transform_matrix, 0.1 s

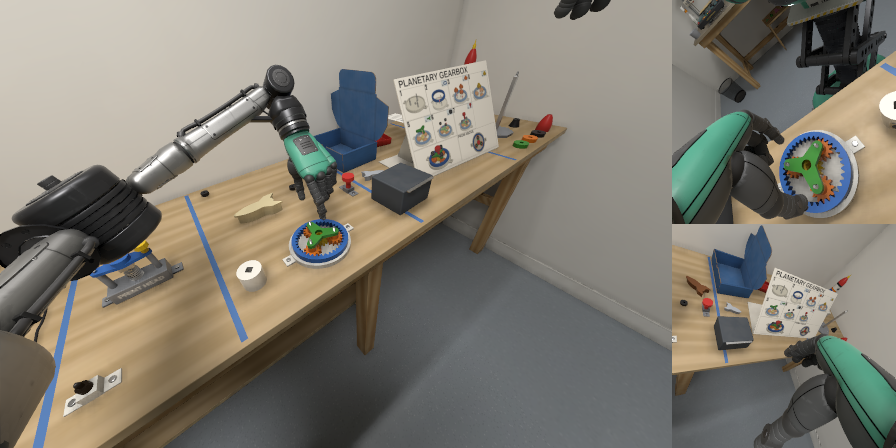R 520 -141 388, 0 1 -100, 99 16 1, 96, tips 15 -12 123, 21 106 124, 4 106 125, -13 107 122, -28 104 102. L 558 187 110, 0 2 -100, 64 76 2, 47, tips 15 -4 124, 15 -89 126, 7 -44 74, -9 -40 65, -21 -39 60. Base. Camera 205 24 384, 72 23 -66, 25 -97 -7
right matrix: -0.157 0.988 0.005 0.520 0.988 0.157 0.006 -0.141 0.005 0.005 -1.000 0.388; gripper: 0.096; thumb: 0.015 -0.012 0.123; index: 0.021 0.106 0.124; middle: 0.004 0.106 0.125; ring: -0.013 0.107 0.122; little: -0.028 0.104 0.102
left matrix: -0.765 0.644 0.001 0.558 0.644 0.765 0.021 0.187 0.013 0.017 -1.000 0.110; gripper: 0.047; thumb: 0.015 -0.004 0.124; index: 0.015 -0.089 0.126; middle: 0.007 -0.044 0.074; ring: -0.009 -0.040 0.065; little: -0.021 -0.039 0.060
base: 0.000 0.000 0.000

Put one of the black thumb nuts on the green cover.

right matrix: -0.157 0.988 0.004 0.521 0.988 0.157 0.006 -0.141 0.005 0.005 -1.000 0.387
left matrix: -0.765 0.644 0.000 0.558 0.644 0.765 0.021 0.188 0.014 0.016 -1.000 0.113; middle: 0.007 -0.043 0.073; little: -0.021 -0.039 0.059
